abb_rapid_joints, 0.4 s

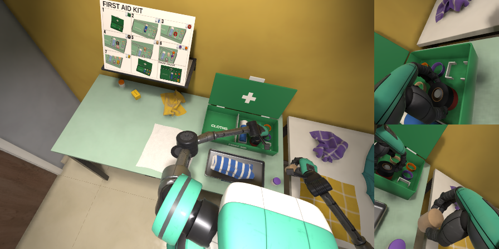R joints 46 67 -50 130 36 -70 59, 472 -207 143, 12 1 -99, 99 3 12, 33, tips 16 21 125, 24 70 125, 6 69 125, -10 43 56, -22 42 51. L joints 66 20 -71 75 50 -54 19, 595 -18 52, 1 0 -100, -81 59 -1, 46, tips 14 -16 124, 24 -77 125, 7 -78 125, -10 -43 56, -22 -41 51. Torso joints 271. Base. Camera -14 181 1019, 45 18 -87, 46 -89 5
T_ROB_R: MoveAbsJ [45.8,67.3,-49.9,130.3,36.0,-69.9,58.7], vmax, fine, tool0;
T_ROB_R: g_MoveTo 32.7;
T_ROB_R: Set_thumb [15.6,21.3,124.6];
T_ROB_R: Set_index [24.0,69.5,125.0];
T_ROB_R: Set_middle [6.1,68.5,124.9];
T_ROB_R: Set_ring [-9.8,43.5,55.5];
T_ROB_R: Set_little [-22.0,41.7,51.0];
T_ROB_L: MoveAbsJ [66.2,19.7,-71.2,75.0,50.1,-54.1,18.5], vmax, fine, tool0;
T_ROB_L: g_MoveTo 46.4;
T_ROB_L: Set_thumb [14.1,-16.2,124.4];
T_ROB_L: Set_index [23.7,-77.2,125.4];
T_ROB_L: Set_middle [6.8,-78.1,125.4];
T_ROB_L: Set_ring [-9.8,-42.9,55.8];
T_ROB_L: Set_little [-21.9,-41.4,50.8];
Set_torso [271.5];
Set_base [0.0,0.0,0.0];

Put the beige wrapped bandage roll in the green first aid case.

T_ROB_R: MoveAbsJ [45.8,67.2,-49.9,130.2,36.1,-70.0,58.6], vmax, fine, tool0;
T_ROB_R: g_MoveTo 17.6;
T_ROB_R: Set_thumb [17.3,42.3,119.6];
T_ROB_R: Set_index [22.6,59.2,122.4];
T_ROB_R: Set_middle [5.9,60.7,122.5];
T_ROB_R: Set_ring [-10.3,43.1,55.5];
T_ROB_R: Set_little [-21.4,40.9,51.3];
T_ROB_L: MoveAbsJ [66.3,19.7,-71.0,74.6,51.0,-54.3,17.9], vmax, fine, tool0;
T_ROB_L: g_MoveTo 31.9;
T_ROB_L: Set_thumb [15.3,-25.2,123.4];
T_ROB_L: Set_index [22.7,-72.3,124.4];
T_ROB_L: Set_middle [6.8,-73.1,124.4];
T_ROB_L: Set_ring [-10.0,-42.2,56.3];
T_ROB_L: Set_little [-21.6,-41.5,50.8];
Set_base [0.0,-0.1,0.0];
